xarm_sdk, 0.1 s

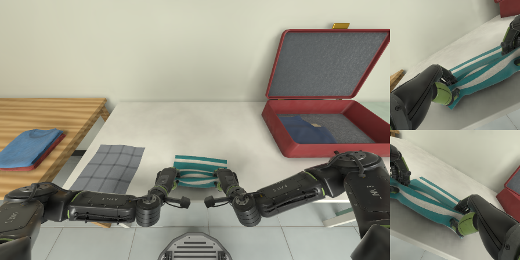R 361 -92 31, 24 20 -95, 97 0 25, 9, tips 17 41 121, 21 65 125, 4 65 124, -13 65 122, -28 65 109. L 366 79 31, 28 -20 -94, -96 1 -28, 7, tips 16 -42 121, 20 -63 124, 4 -65 123, -13 -64 122, -28 -66 109. Base. Head 0 46. Camera 101 0 625, 70 0 -72, 0 -100 0
right.set_servo_cartesian([360.5, -92.4, 30.7, 165.4, -11.3, 92.7])
right.set_gripper_position(84)
right.move_thumb(16.9, 40.6, 121.1)
right.move_index(21.0, 64.8, 124.9)
right.move_middle(3.6, 65.4, 124.1)
right.move_ring(-12.5, 64.7, 122.4)
right.move_little(-27.9, 64.8, 109.3)
left.set_servo_cartesian([366.0, 78.8, 31.2, -163.3, -10.7, -93.7])
left.set_gripper_position(63)
left.move_thumb(15.6, -42.0, 121.1)
left.move_index(20.3, -63.4, 124.0)
left.move_middle(4.1, -64.7, 123.3)
left.move_ring(-12.6, -64.0, 121.8)
left.move_little(-27.6, -65.6, 109.5)
base.move(0.0, 0.0, 0.0)
head.move(0.0, 45.9)

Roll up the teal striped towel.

right.set_servo_cartesian([361.7, -92.6, 30.1, 165.6, -11.4, 92.5])
right.set_gripper_position(0)
right.move_thumb(18.9, 65.1, 109.0)
right.move_index(19.8, 45.8, 118.9)
right.move_middle(4.4, 56.2, 121.8)
right.move_ring(-12.6, 60.4, 121.7)
right.move_little(-27.9, 63.1, 109.3)
left.set_servo_cartesian([366.8, 79.1, 30.4, -163.5, -10.7, -93.6])
left.set_gripper_position(0)
left.move_thumb(18.6, -65.9, 109.1)
left.move_index(20.3, -46.4, 119.0)
left.move_middle(4.2, -58.6, 121.8)
left.move_ring(-12.6, -60.9, 121.8)
left.move_little(-27.6, -63.1, 109.5)
base.move(0.1, 0.0, 0.0)
head.move(0.0, 45.8)
